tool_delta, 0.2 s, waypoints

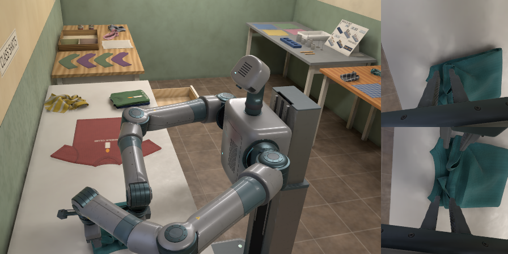R -164 979 942, -12 95 28, -26 -30 92, 23. L -293 980 909, -3 95 30, -27 -30 92, 23. Base. Camera 1805, 2 49 87, 100 -4 0

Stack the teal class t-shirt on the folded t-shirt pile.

R501485494512500501502 L500485493512501500500 B500500500
